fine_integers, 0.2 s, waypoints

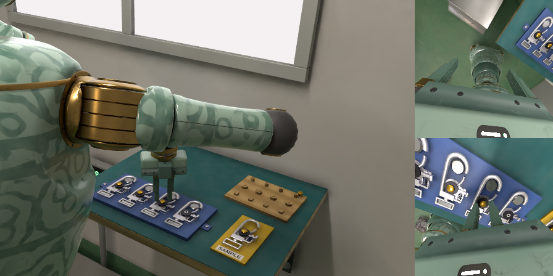R 371 -233 45, 0 0 -100, 38 -92 0, 22. L 318 99 199, 0 0 -100, 1 -100 0, 110. Camera -477 -493 629, 89 16 -42, 21 -98 6
37079,-23318,4482,30803,6089,48,2194,31841,9940,19908,-31412,-93,47,11000

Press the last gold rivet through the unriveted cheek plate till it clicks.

37726,-24873,5654,30824,6115,-44,2194,31855,9951,19891,-31412,-8,9,11000
